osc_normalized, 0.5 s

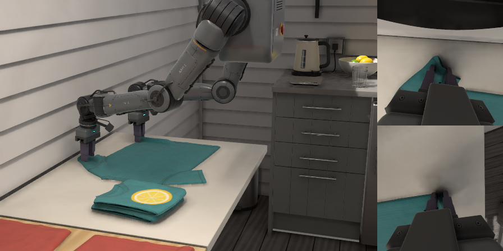R 513 -190 15, 0 0 -100, -13 -99 0, 17. L 608 93 15, 9 -1 -100, -13 -99 0, 28. Base. Camera -336 1748 647, 30 -92 -26, -95 -31 -1

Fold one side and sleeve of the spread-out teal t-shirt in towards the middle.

[-0.004, 0.025, 0.000, -0.007, -0.004, -0.002, 0.69, -0.023, -0.007, -0.003, -0.004, 0.008, 0.001, 0.68, 0.000, 0.000, 0.000]
